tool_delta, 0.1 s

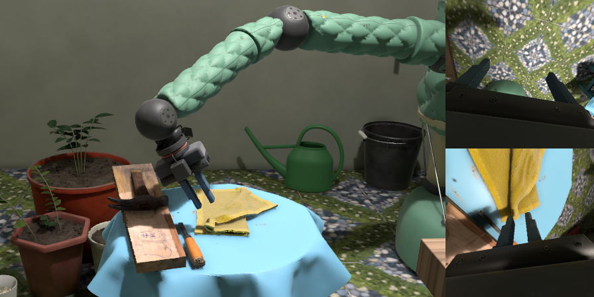R -25 519 1156, 50 87 0, 87 -50 -4, 22. L 967 366 1039, 0 100 0, -100 0 -8, 110. Camera 1016, 1 33 95, 100 -3 0

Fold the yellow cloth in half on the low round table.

R510511498504498506500 L500500500500500500500
